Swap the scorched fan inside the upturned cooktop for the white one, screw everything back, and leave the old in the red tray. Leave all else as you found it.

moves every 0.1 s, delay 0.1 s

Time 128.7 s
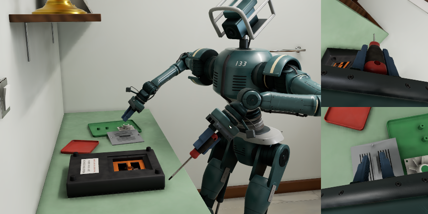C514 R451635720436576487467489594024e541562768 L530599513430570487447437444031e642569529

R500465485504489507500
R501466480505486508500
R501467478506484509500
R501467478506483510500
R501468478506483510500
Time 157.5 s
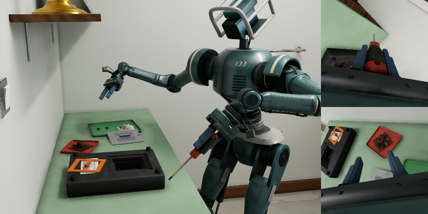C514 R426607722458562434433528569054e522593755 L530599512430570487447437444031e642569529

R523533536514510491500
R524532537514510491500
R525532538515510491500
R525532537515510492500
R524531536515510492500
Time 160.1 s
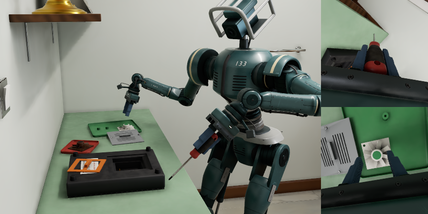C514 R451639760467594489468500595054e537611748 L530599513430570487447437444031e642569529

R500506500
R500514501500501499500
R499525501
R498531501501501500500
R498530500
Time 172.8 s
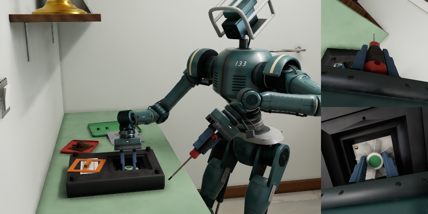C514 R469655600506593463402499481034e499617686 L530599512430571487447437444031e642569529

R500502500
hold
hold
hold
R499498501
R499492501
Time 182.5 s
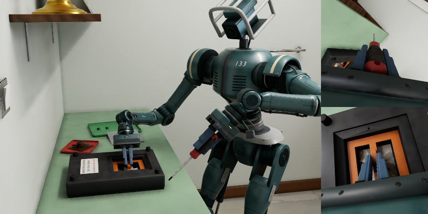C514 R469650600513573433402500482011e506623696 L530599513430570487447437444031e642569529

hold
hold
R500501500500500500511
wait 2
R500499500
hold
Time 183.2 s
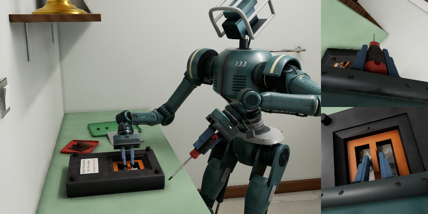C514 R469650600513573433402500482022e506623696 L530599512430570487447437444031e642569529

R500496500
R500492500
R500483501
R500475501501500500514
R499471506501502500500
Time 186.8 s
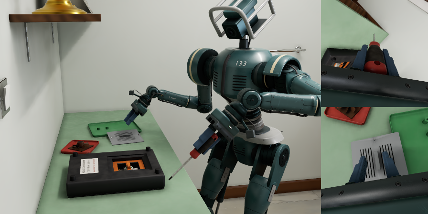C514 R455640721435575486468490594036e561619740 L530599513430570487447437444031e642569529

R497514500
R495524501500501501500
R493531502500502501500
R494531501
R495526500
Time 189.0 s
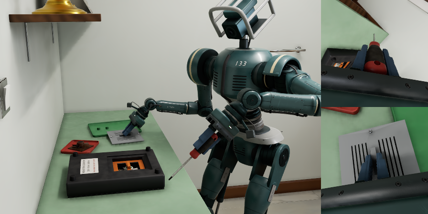C514 R452655721434574487470490595011e561623735 L530599513430570487447437444031e642569529

R500465500
R500462499
R500465492500498500500
R500471484500495500500
R500480471500490500500
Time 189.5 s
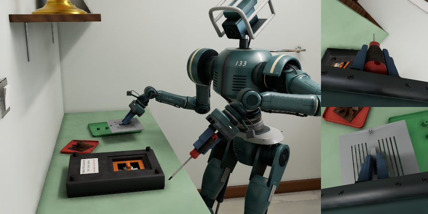C514 R452640721434574487470490595011e558620740 L530599513430570487447437444031e642569529

R500489459499487499500
R500496449499484499500
R501499442499481499500
R502500439499480499500
R503500440499480499500
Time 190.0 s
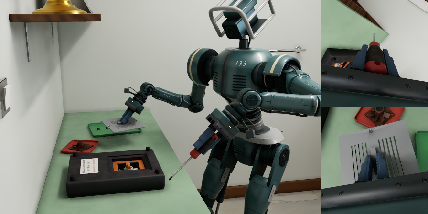C514 R451633698441575470447491584011e548618742 L530599512430570487447437444031e642569529

R504499440499480499500
R505499442499480499500
R506500444499481499500e466500488
R506500446499481499500e467501485
R506499447499481499500e466500482
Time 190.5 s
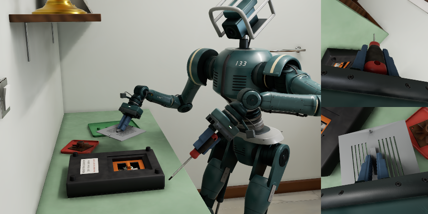C514 R453633667457575451420494560011e531618739 L530599513430570487447437444031e642569529

R507498445499480499500e465498478
R508499445499480499500e466499474
R508499447499480499500e469500470
R508499449499481499500
R509499450499481498500
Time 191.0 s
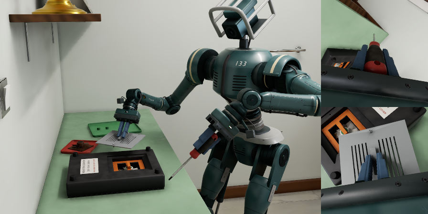C514 R457634639478576438404496529011e513618727 L530599512430570487447437444031e642569529

R509499450498481498500
R509499451498481499500
R509501454499481499500
R509504459499483499500e487499460
R506510471499488499500
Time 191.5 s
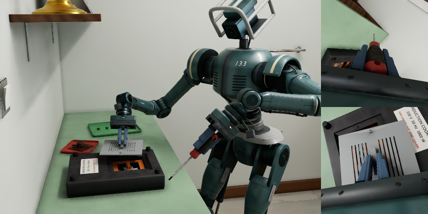C514 R461634613503575434400499495011e501617707 L530599513430571487447437444031e642569529

R504515481499492500500
R501515492
R500513497500499500500
R500508500
R500504500
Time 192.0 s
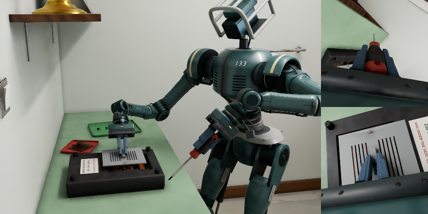C514 R463640604512574434402499482011e500617699 L530599513430570487447437444031e642569529

hold
hold
hold
R502499500
R504500499
R505500497499500500500
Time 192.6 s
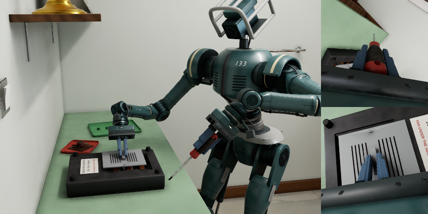C514 R463641604512574434402500482011e500618699 L530599512430570487447437444031e642569529

R505500496
R505500497
R505501497
R505501497
R505501497
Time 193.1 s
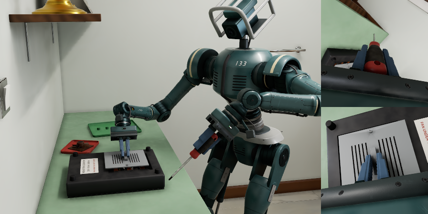C514 R466642603512574433402499482011e501619698 L530599512430570487447437444031e642569529

R504500498
R504501497
R504501497
R504501497
R504501498
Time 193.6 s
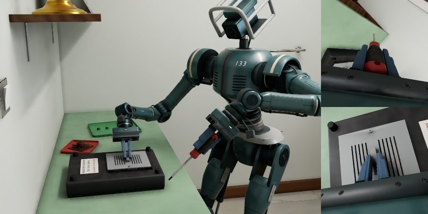C514 R468642601512574434402500482011e502619698 L530599512430570487447437444031e642569529

R503502499
R501503500
R500503500
R500502500
R500501500
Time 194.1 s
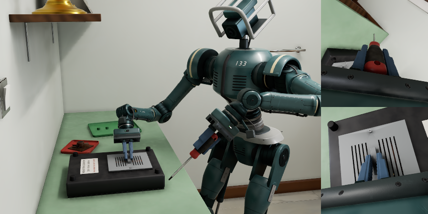C514 R469644600512574434402500482011e502620698 L530599512430570487447437444031e642569529

R500499500
R500497500
R500496500
hold
R500500500
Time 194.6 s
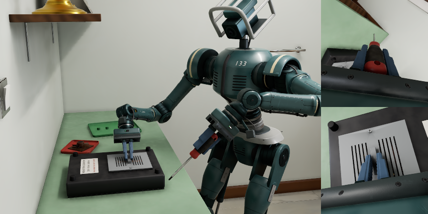C514 R469643600512574434402500482011e502620698 L530599512430570487447437444031e642569529

R500502500
R500503500
hold
R500499500
R500497500
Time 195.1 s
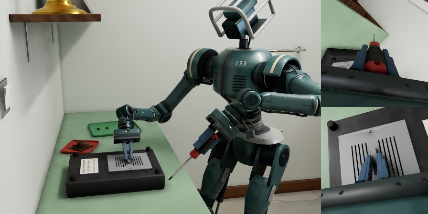C514 R469644600512574434402500482011e502620698 L530599512430570487447437444031e642569529

R500496500
hold
hold
R500502500
R500503500
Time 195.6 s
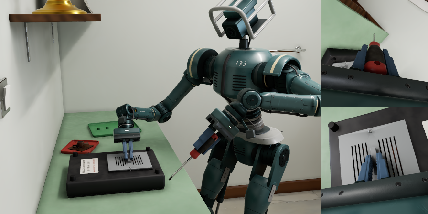C514 R469643600512574434402500482011e502620698 L530599512430570487447437444031e642569529

R500503500501500501500
hold
R499500501501500501500
R500501501501500501500
R501501500
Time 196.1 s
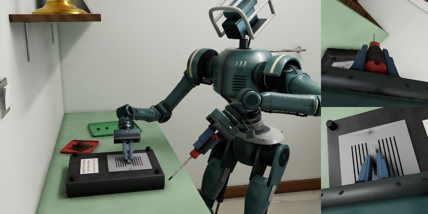C514 R469644600511575434402499482011e502620698 L530599512430570487447437444031e642569529

R502501499
hold
R501502499499500499500
R500502500
R500502501499500499500
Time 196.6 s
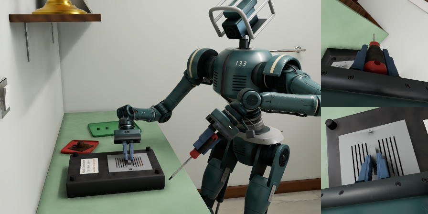C514 R469645600511575434402498481011e502620698 L530599512430570487447437444031e642569529

R500502501
R499503501e503503498
R499505500
R499507500
R499510501
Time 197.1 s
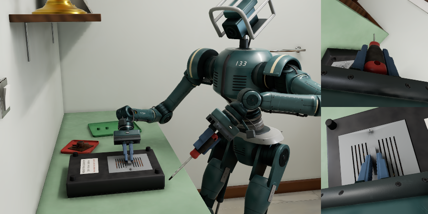C514 R469645600512574434402500481011e503620697 L531599513430570487447437444031e642569529

R500500500500500500500
hold
hold
hold
hold
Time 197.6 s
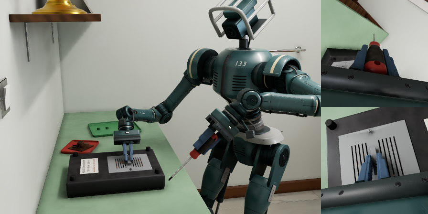C514 R469645600512574433402499481011e503621697 L530599512430570487447437444031e642569529

hold
R500500501
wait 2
R501499501
R501500502
hold
R501501501
R501502501
R501503501
R501504501
R501505501
R501506501
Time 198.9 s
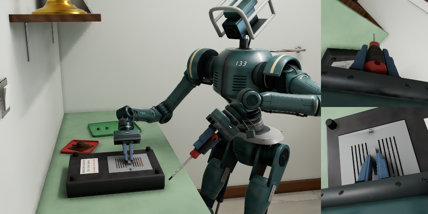C514 R469645600512574433402499481011e503620698 L531599513430570487447437444031e642569529

hold
hold
hold
R500503501
R500501501500500500511
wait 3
R500499499
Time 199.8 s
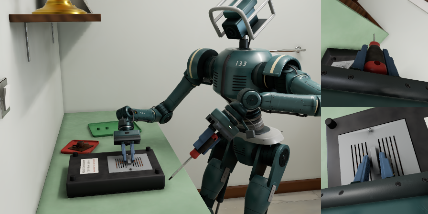C514 R469646601512574433402500482022e503621698 L530599513430570487447437444031e642569529

R500495500
R500489500
R500480501
R501471503500499500514
R501466512499497499500
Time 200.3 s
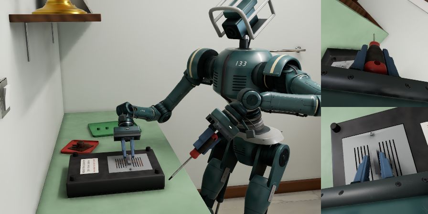C514 R469640601512574433402499481022e502619698 L530599512430570487447437444031e642569529

R500465521498496499500e493492513
R499466531497494499500e495492520
R499468538496492499500e496491525
R499469543496491498500
R500468545496490498500
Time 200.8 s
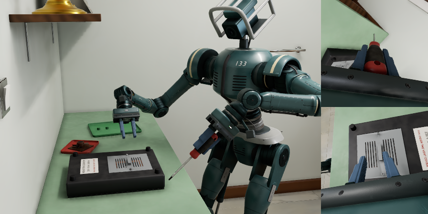C514 R469624613519571432404500473036e498615706 L530599512430570487447437444031e642569529

R500469544496490498500
R500472540496491498500
R499479530497494498500 L500500500
R499487519498496499500
R500494509
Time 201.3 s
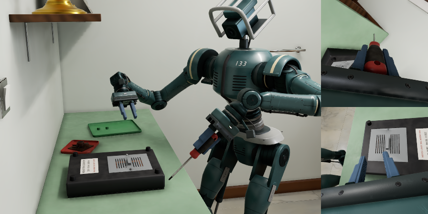C514 R469608635531565431409500459036e497608719 L530599513430570487447437444031e642569529

hold
hold
hold
B499498498
B496492491
B492484482
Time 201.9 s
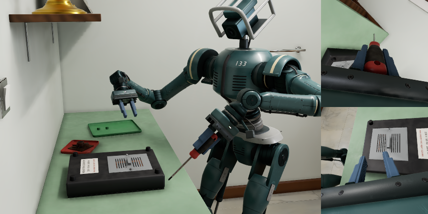C514 R469607637532565431409500458036e497608721 L530599513430570487446437444031e642569529

B489477474
B486472468
B485469465
R500500501 B485469466
B486472469
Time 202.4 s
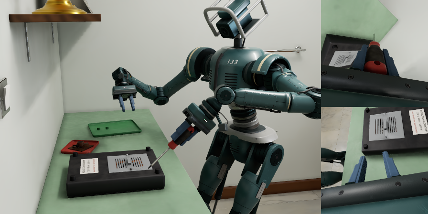C514 R464607665525565428405500468036e501608743 L512599536429570495441437450031e627569538

B489478475
B493486483
hold
hold
hold
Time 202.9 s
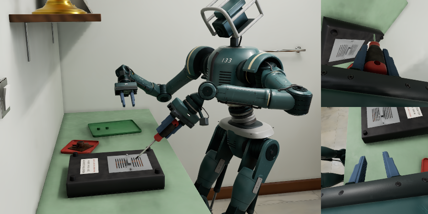C514 R463607683520565426403500474036e506608761 L502599551429571499438437454031e615569547

hold
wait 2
R500500500
hold
hold
L498499502500500498500
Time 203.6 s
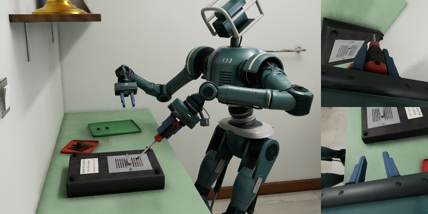C514 R463607682520565426403500474036e505608760 L502599550429570499438437454031e615569547

L494499505500500496500
L489498511500500493500
L484497516500500489500
L479495520500500486500
L475496524500500483500
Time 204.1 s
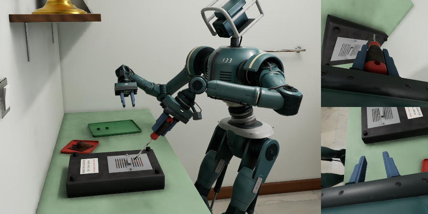C514 R463607682520565427403500474036e505608760 L497598555439579499430445453031e606569547

L473498526500500481500
L472500527500500481500
L473505527500500481500
L473510527500500481500
L473514527500500481500
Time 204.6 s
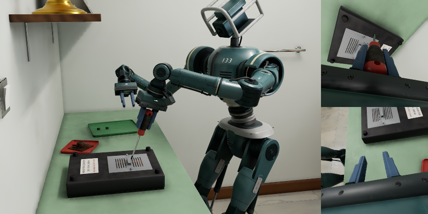C514 R463607682520565427403500474036e505608760 L483599569469595500416473453031e575563555

L474516526499500482500
L478515523499500485500
L482512518500500488500
L489510511500499492500
L494509505
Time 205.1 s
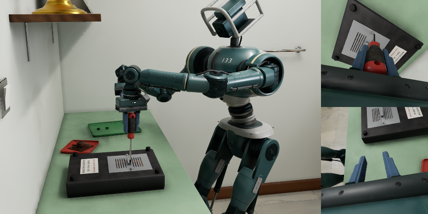C514 R463608682520565427403500474036e505608760 L472606581497600501411497454031e549560576

L497508502500500498500
L498508502
L498506502500500499500
hold
L500500500
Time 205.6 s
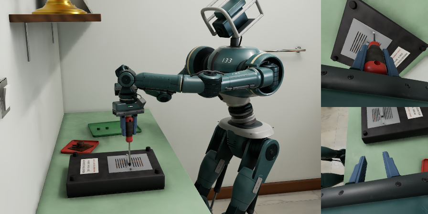C514 R463608682520565426403500474036e505608760 L471610582500600500412500453031e545561582

hold
hold
L500500500
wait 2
L501503500
L502506500
L502508499
L501508499
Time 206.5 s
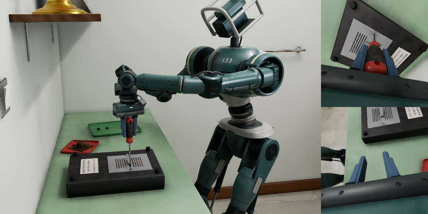C514 R463607682520565426403500474036e505608760 L471611582500600500412500453031e546562581

L500506500
L500507500500504500500
L499507500500524499500
L499507500500546499500
L499507500499558500500
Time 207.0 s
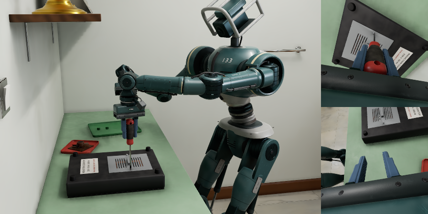C514 R463607682520565426403500474036e505608760 L471612582500600500407500465031e546562581

L500507500500560500500
L499507500500560500500
L499507500500560500500
L499507501499561500500
L499507500499561500500
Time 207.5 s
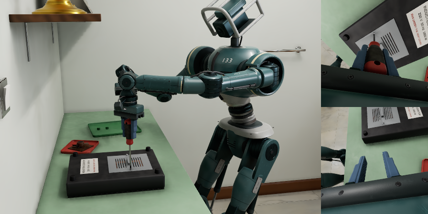C514 R463607682520565426403500474036e505608760 L471612582500600500422500563031e546562581

L499507500500561500500
L499507500500561500500
L499507500500561500500
L500507500500561501500
L500507500501561501500
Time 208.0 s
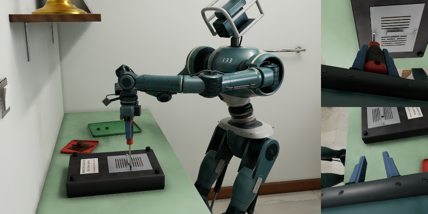C514 R463607682520565426403500474036e505608760 L471612583500600499518501598031e546561582

L499507500501560500500
L499507501500561500500
L500507501500560501500
L500507500501561501500
L499507500501560500500
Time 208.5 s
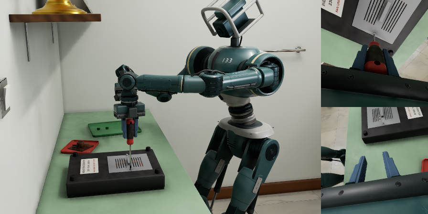C514 R463607682520565426403500474036e505608760 L472612583500600499591500541031e546561580

L499507500501561500500
L500507500501560500500
L500507500501562500500
L500506501500558500500
L499502501500537500500
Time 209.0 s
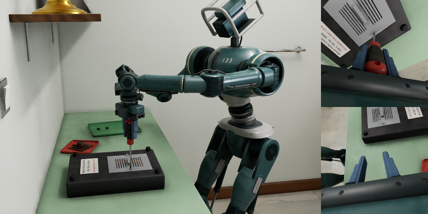C514 R463607682520565426403500474036e505608760 L472612582500600500573500432031e547560580

L499498501501511500500
L499496501501480500500
L500496501501455500500
L500498501501443500500
L500500501501440500500
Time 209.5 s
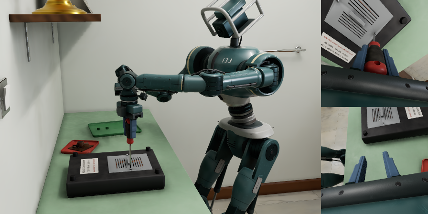C514 R463607682520565426403500474036e505608760 L472611582500600500572500431031e546560580

L499500501500440500500
L499499500500440500500
L499499500500440500500
L499500500500440501500
L499500500500440501500
